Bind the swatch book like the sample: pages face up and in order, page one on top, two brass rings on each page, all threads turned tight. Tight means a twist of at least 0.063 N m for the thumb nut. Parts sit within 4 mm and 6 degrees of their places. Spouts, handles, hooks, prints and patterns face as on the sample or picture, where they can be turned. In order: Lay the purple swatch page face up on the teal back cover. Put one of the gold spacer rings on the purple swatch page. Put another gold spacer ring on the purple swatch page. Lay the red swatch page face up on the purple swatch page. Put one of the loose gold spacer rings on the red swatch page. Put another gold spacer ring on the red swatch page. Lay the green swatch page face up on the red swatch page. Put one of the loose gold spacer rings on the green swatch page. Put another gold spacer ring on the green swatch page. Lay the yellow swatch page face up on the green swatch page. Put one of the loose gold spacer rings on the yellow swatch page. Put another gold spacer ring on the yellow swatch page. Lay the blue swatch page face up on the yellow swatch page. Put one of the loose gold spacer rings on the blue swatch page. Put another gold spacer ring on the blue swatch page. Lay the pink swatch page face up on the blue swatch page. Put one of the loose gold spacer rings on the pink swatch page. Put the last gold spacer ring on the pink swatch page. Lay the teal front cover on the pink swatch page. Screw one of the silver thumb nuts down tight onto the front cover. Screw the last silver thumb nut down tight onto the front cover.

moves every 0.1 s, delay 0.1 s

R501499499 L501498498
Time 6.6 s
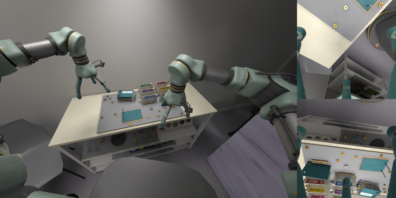C542 R529599330500600500401500514142t500418647i571541647m429541647e594546305 L424584360500600500599500486142t500582647i571459647m429459647e386530301

B502500502
B509499508
B518499517
R501500501 B528498527
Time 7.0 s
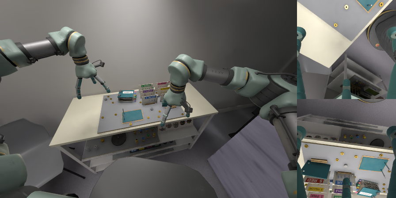C542 R529599331500600500401500514142t500418647i571541647m429541647e595547305 L424583361500600500599500486142t500582647i571459647m429459647e386530302

B536498534
B543498540
L501499500 B547498544
B550498548
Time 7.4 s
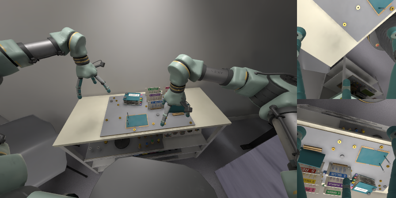C542 R528599331500600500401500514142t500418647i571541647m429541647e594547301 L424584361500600500599500486142t500582647i571459647m429459647e387530301

B552498550
B552498549
B550498547
B546498543
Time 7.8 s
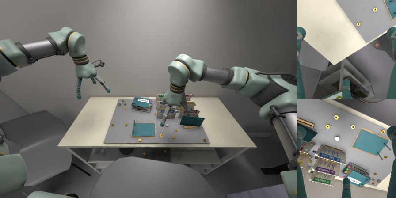C542 R528599330500600500401500514142t500418647i571541647m429541647e595546301 L424584360500600500599500486142t500582647i571459647m429459647e386530300

B540498538
B533498532
B525499524
B516499516
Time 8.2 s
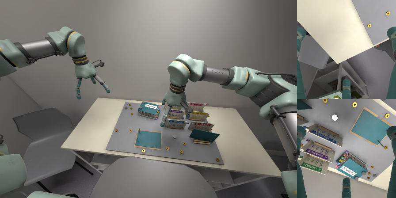C542 R528599329500600499401500514142t500418647i571541647m429541647e594546301 L424584359500600500599500486142t500582647i571459647m429459647e386530299

hold
hold
hold
hold
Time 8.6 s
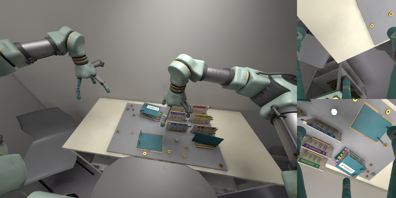C542 R529599329500600500401500514142t500418647i571541647m429541647e594546304 L424584359500600500599500486142t500582647i571459647m429459647e385530299

hold
hold
R501499500 L501499500
hold
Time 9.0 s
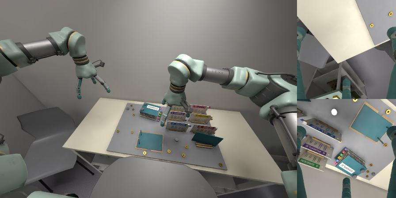C542 R529599330500600500401500514142t500418647i571541647m429541647e594546305 L424584360500600500599500486142t500582647i571459647m429459647e386530301

hold
hold
hold
hold
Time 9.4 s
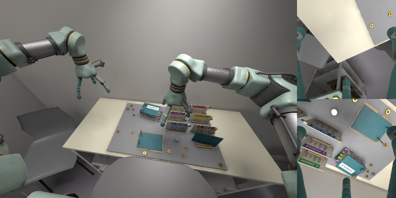C542 R529599330500600500401500514142t500418647i571541647m429541647e594546305 L424584360500600500599500486142t500582647i571459647m429459647e386530301

hold
hold
hold
hold
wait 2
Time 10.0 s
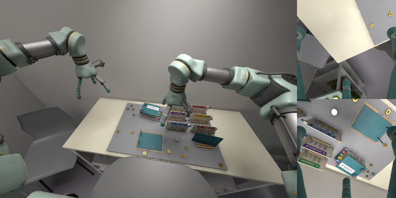C542 R529599330500600500401500514142t500418647i571541647m429541647e594546305 L424584360500600500599500486142t500582647i571459647m429459647e386530301

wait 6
R504502502500495500500t500508500i493496500m507496500 L505500496500501497500t500492500i493504500m507504500
R507507507501487500500t500512500i490494500m510494500 L510502494500503494500t500488500i489506500m511506500
R514514514501475500500t500511500i490494500m510494500 L519507489499507488500t500489500i490506500m510506500
R519521521502464500500t500509499i491495499m509495499 L526511486499510483500t500491500i491505500m509505500
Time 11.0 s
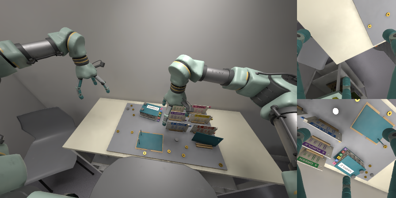C542 R529600330500600500400500510133t500425647i565537647m435537647e595546305 L425584360502600500599498485134t500575647i565463647m435463647e385530300

R524526527502456500500t500506500i491495500m509495500 L532514482499512479500t500494500i490506500m510506500
R526529530502451499500t500505500i491495500m509495500 L536516481499513476500t500495500i490506500m510506500
R528530531502449499500t500505500i490494500m510494500 L538516480500513475500t500495500i491505500m509505500
R528530531502448498500t500507500i490494500m510494500 L538517479500513474500t500493500i490506500m510506500
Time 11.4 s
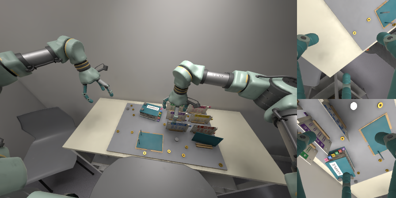C542 R536608340500600502408501462108t500435647i552530647m448530647e597548303 L436589354525597497593475472107t500565647i552470647m448470647e381537299

R528530531502448498500t500508500i490494500m510494500 L538517479502512474500t500492500i490506500m510506500
R528530531502448498500t500508500i490494499m510494499 L538517479502512474500t500492500i490506500m510506500
R528529530502449498500t500508500i490494495m510494495 L539517479504512474500t500492499i490506495m510506495
R526527529502452498500t500508500i490494491m510494491 L539518479504512474500t500492500i490506491m510506491
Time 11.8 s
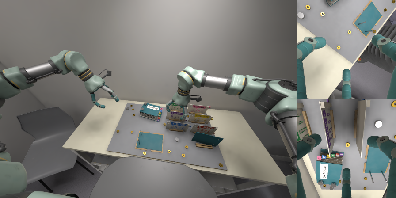C542 R545618350501600503442503419083t500445647i541523646m459523646e599550303 L448595348550586493578452460084t500556647i541477647m459477647e377547296

R522522524502460498500t500509500i488493487m512493487 L539518479505511474500t500491500i489506487m511506487
R516517518502470498500t500511496i490494490m510494490 L539518480505510473500t500489496i490506490m510506490
R510510510501481499500t500512492i490495494m510494494 L539518480506509473500t500488492i490505494m510505494
Rt500512489i491495498m509495498 L539518479507508473500t500488489i491505498m509505498
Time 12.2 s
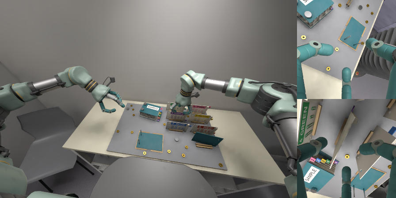C542 R551625357501600505477505403057t500454646i528516634m472516634e598553303 L459600343568572490559437450058t500546646i528484635m472484635e375556294

Rt500512489i495497499m505497499 L538519479508508473500t500488489i495503499m505503499
Rt500510493i496497500m505498500 L539519479508507473500t500490493i495503499m505503499e504535499
Rt500508497i497498500m503498500 L539519480509506473500t500492497m503502500
Rt500506499 L540519480509505473500t500494499i497502500
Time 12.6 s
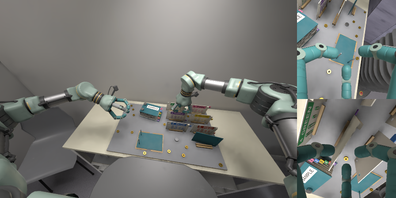C542 R552626359501600505486505401034t500471633i520511632m480511633e598554303 L474606336587548487531427439034t500529633i520488633m480488633e374567292

Rt500505500 L540519479509504473500t500495500
Rt500504500 L540519479510504473500t500495500
Rt500504499i498499499m502499499 L539519480510503474500t500497499i499501499m502501499
Rt500506498i494497497m506497497 L537518481510502475500t500495497i495503496m506504496
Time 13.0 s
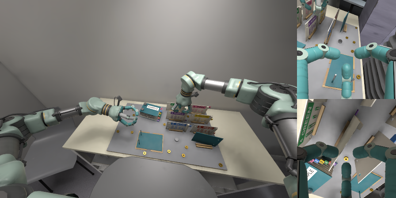C542 R552626359501600505486505401027t500477633i518510632m482510632e598554303 L485611331596525486509428432027t500523633i518490633m482489633e378581292

Rt500501499i498499499m502499499 L531514484508500480500t500499499i498501499m502501499
Rt500500501i501501501m499501501 L523510488506500485500t500499501i501499501m499499501e519544491
L514505493504499491500m497498502e513529493
hold
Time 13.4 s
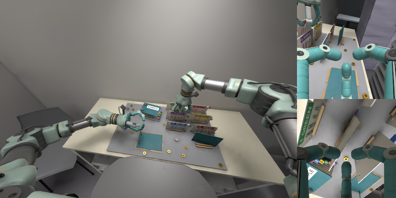C542 R552626359501600505486505401022t500479632i516509632m484509632e598554303 L495616326599502486491435425023t500520632i516491632m484491632e384597290

hold
L501499498
hold
hold
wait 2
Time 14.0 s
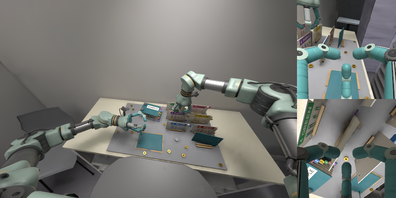C542 R552626359501600505486505401024t500479633i517510632m483510632e598553303 L496616325599500486489436424025t500520633i518490632m483490632e385601289

R501498497 L501498497500501500500
R501497497
hold
L501498498
hold
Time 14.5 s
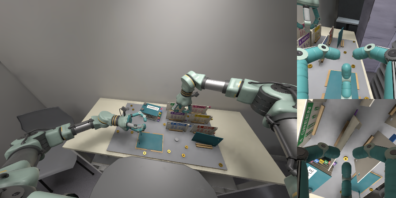C542 R552626358501600505485505401024t500479633i517510632m483510632e598553303 L497616325599500486489436424025t500520633i518490632m483490632e385601289

hold
R498505500
R497512501
R496520502
R497524502t500505500i497498500m503498500
R498524502i496498500m504498500
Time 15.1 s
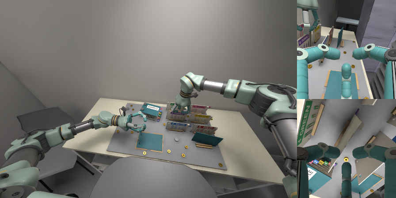C542 R551629359501600505486505401024t500479633i517510632m483510632e597555304 L497616325599500485489436424025t500520633i518490632m483490632e386601289

R499520501t500505500i496497500m504498500
R500513500t500505500i496497500m504497500
Rt500504500i496497500m504497500
Rt500504500i496498500m504497500
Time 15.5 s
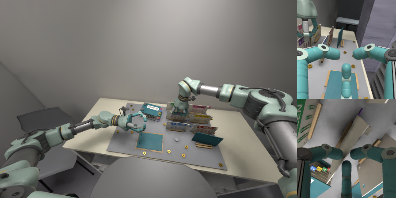C542 R551636359501600505485505401014t500485633i513507633m487508633e595560305 L497616325599500485489436424025t500520633i518490632m483490632e386601289

Rt500505500i495498500m505498500
Rt500505500i495498500m505498500
Rt500500499i495497500m505498500
Rt500499499i500500499m505497499
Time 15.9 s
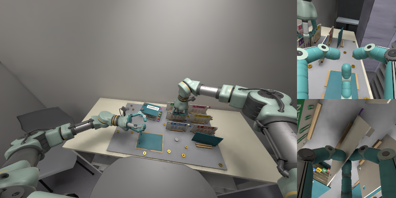C542 R551636360501600505486505401004t500490633i509505633m491506633e595560305 L497616325599500485489436424025t500520633i518490632m483490632e386601289

Rt500505497i495496496m505496496
R501493499t500514492i486492487m513492487
R500485498499500500500t500519486i478487478m520488477
R500471498496500501500t500519484i477486475m522486474
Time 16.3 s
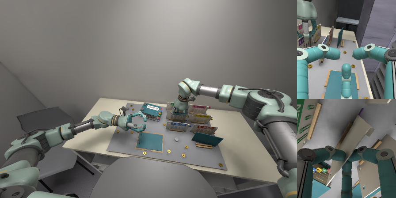C542 R551636360501600505486505401000t500491632i507505632m494505633e595560305 L497616325599500485489436424025t500520633i518490632m483490632e385601289

R499459498491500502500t500519484m522485475
R496449495485500502500
R492446491480500503500
R485449484477500503500
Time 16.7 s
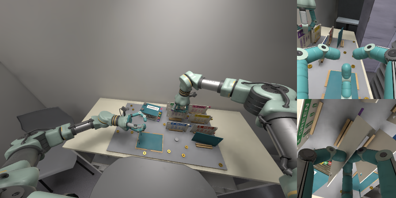C542 R550626359499600497485497401000t500492632i506505632m495505632e594554306 L497616325599500485489436424025t500520633i518490632m483490632e385601289

R479455477475500504500
R472465469474500504500
R466475462474500504500
R461486455475500504500
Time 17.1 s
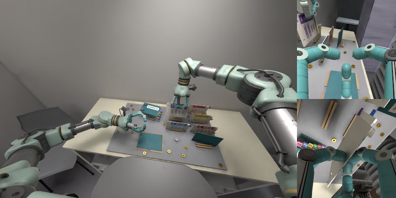C542 R545612353496596472486472405000t500492632i506505632m495505632e584545309 L497616325599500485489436424025t500520633i518490632m483490632e386601289

R457495450475500504500
R455501447476500504500
R456503448477500504500
R463503457481500503500
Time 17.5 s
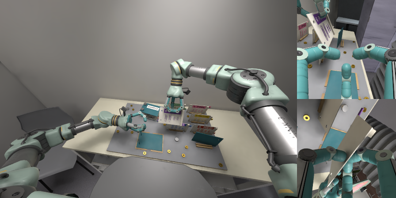C542 R532609338492585448488447416000t500492632i506505632m495505632e577546311 L497616325599500485489436424025t500520633i518490632m483490632e386601289

R473502467486500502500
R485501480491500501500
hold
hold
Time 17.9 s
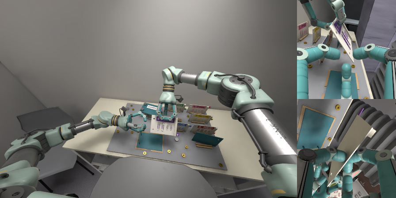C542 R522609326491574434489433427000t500492632i506505632m495505632e573551312 L497616325599500485489436424025t500520633i518490632m483490632e386601289

hold
hold
L506499499
R500499498 L512499498499500500500
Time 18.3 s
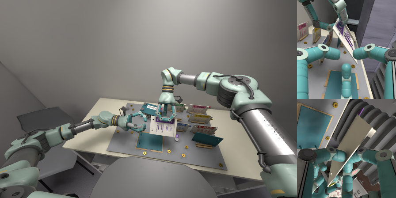C542 R521610325490573432489431428000t500492632i506505632m495505632e572552313 L497616325599500485489436424025t500520633i518490632m483490632e386601289

L519499497e513513504
L522498496t500495500i497502500m503502500e516516503
R501499498 L522498496t500494500i496502500m504503500
L519497496i496502500
